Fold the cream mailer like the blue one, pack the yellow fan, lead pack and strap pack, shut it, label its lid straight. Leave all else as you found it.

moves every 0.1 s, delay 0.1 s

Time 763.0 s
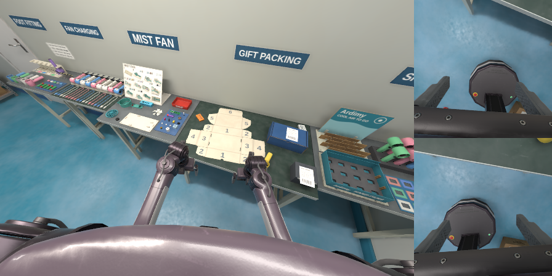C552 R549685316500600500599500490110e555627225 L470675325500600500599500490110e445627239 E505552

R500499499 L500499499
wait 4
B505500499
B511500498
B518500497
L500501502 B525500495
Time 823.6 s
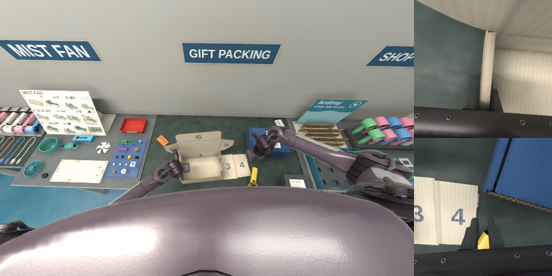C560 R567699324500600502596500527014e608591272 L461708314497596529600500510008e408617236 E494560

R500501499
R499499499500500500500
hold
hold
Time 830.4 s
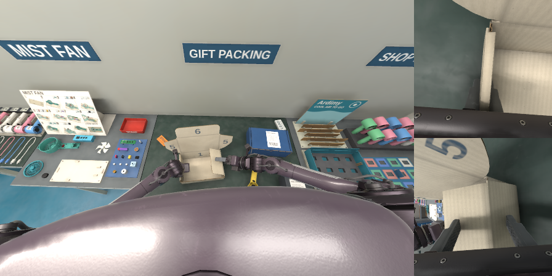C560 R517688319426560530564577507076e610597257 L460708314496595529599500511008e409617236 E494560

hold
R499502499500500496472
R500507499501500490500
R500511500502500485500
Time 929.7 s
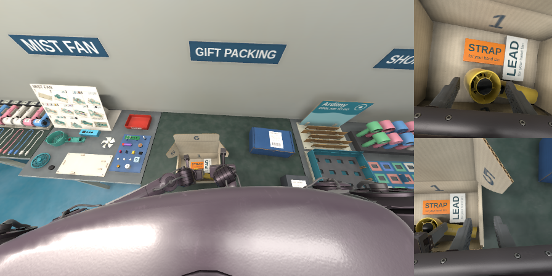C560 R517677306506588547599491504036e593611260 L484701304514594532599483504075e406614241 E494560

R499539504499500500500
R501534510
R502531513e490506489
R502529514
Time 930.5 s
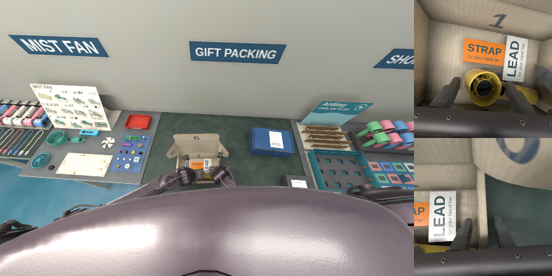C560 R518704315507589546599490504036e582619246 L484702304515594532598483504075e406615241 E494560

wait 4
R500500500
hold
R499499500
hold
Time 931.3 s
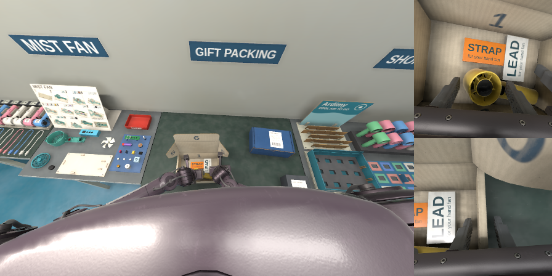C560 R518705315507589546599490504036e582619246 L484702304515594532598483504075e406615241 E494560

hold
hold
R501504499501502499500 L500500499500500500488
R501509498502503499500
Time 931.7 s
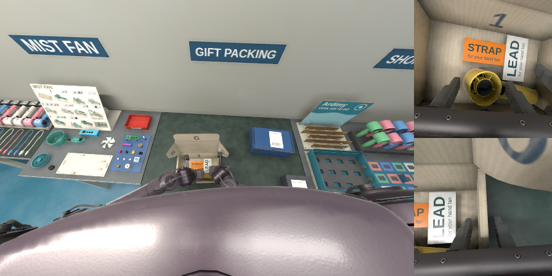C560 R518705315508588546599490503036e581619247 L483702304515594532598483504075e406615241 E494560

R500509498
R500510498501501500500 L499499499
R500513498 L495499500
R501514498 L491500500
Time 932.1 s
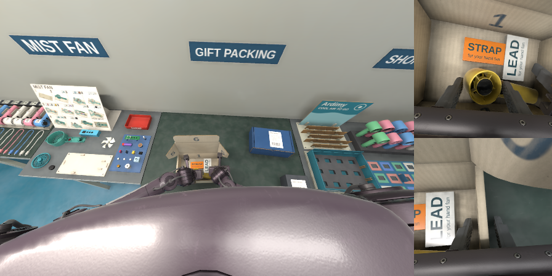C560 R517707316508588546600491501036e579620247 L483702305515594532598483504063e406615242 E494560

R501515498 L489500501e492496501
L487500501
R501514499 L488500501
L490498499
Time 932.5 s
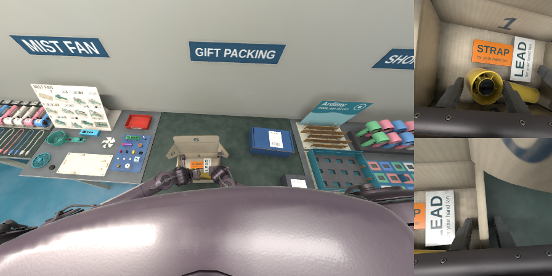C560 R517707316507589544600491501036e579620247 L478702305515593532598483504063e403613242 E494560

L495489496
R501512500 L499478494
R501507500 L498466491501502500500
R501500500 L493458489502504501500
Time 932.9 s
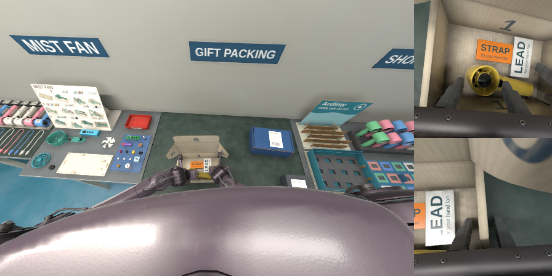C560 R517707316507589544600491502036e579620247 L476695303516593532598482503063e399611240 E494560

R501494500 L484461493504508502500
R500489499 L477468499507512502500e470471498
R500491499 L474474502508515502500
L473478503508516502500
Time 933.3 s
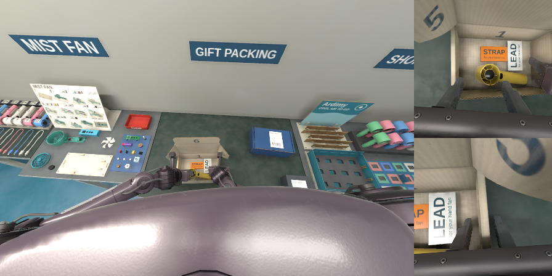C560 R517704315508588546599490501036e581620246 L469679300518591537598485488063e389602235 E494560

L474479504508515502500
L475479505508515502500
L475479506508515502500
L475480507508515502500
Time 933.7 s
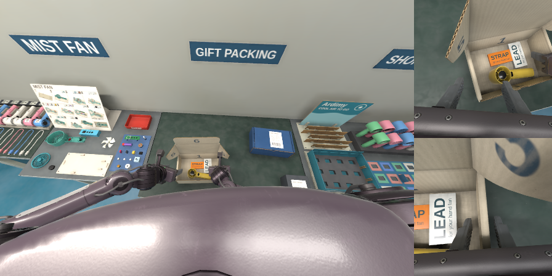C560 R518704315509588547599490501036e581619247 L457670303525587543593491464063e377587234 E494560

R501499499 L477482512508515503500
L480485517508514503500
L484488517507512502500
L489492513505509501500
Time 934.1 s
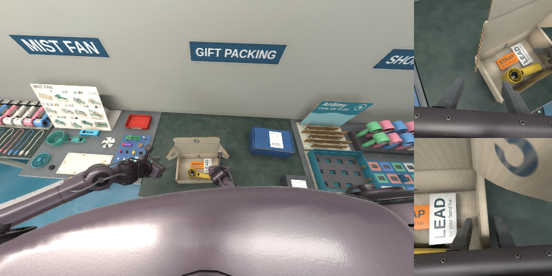C560 R518704315509588547599490501036e581619247 L447663309532583547583500444063e371574232 E494560

L495496508
R501500499 L499499502501501500500
hold
hold
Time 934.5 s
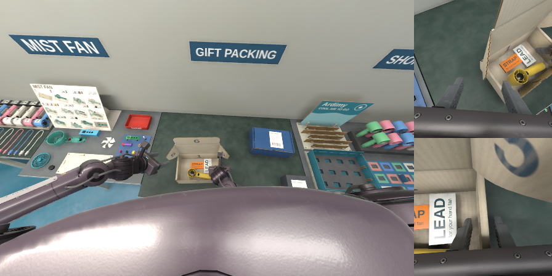C560 R518704315509588547599490501036e581619247 L445661312535581547579502439063e370571232 E494560

hold
hold
L502500499
L503500499
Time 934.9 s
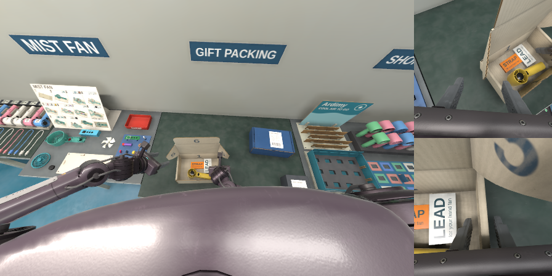C560 R518704315509588547599490501036e581619247 L445661312534581547579502439063e370571232 E494560

R502500499
hold
hold
L501499499
R500494496500500500504 L501499499500500500477
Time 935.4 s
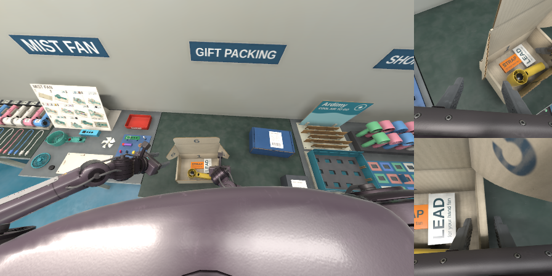C560 R518704315509588547599490501036e581619247 L445661312534581547579502439063e371572233 E494560

R499483491
R498471485e513495508
R497461480500499500500
R501460480501495500500
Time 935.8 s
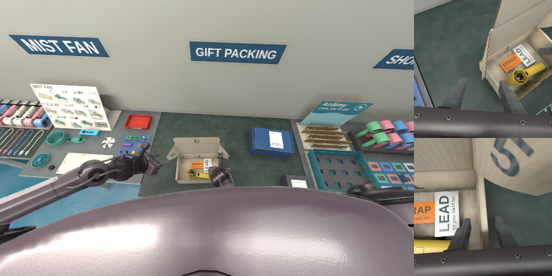C560 R517697311509588547599490501040e585618248 L445661312535581547579502439046e371571232 E494560

R507465487502489501500
R511471495503485502500
R513476498504483503500
R513478500504483503500
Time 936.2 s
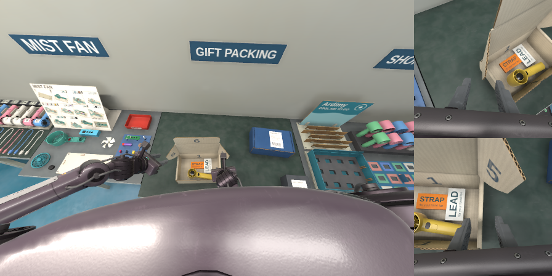C560 R519681306500587550598491515040e597611250 L446661312535581547579502439040e371571232 E494560

R513479500504483503500
R512479501504483503500 L502503499502500501500
R511480503504483502500 L504509498505500501500
R509483507504483502500 L505515500505499500500
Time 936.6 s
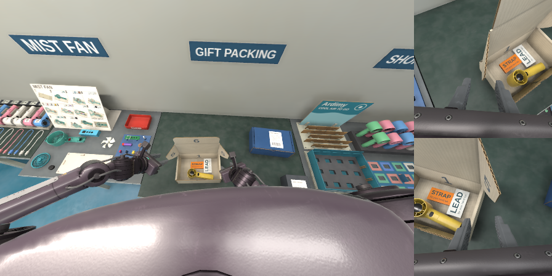C560 R525670307481583553590493543040e615593247 L446662312534580549579504439040e371573232 E494560

R508486511503482503500 L506518506503499500500
R505494516502484502500 L508518510
R500504519502489502500 L508516511
R495512518501493501500 L506512508
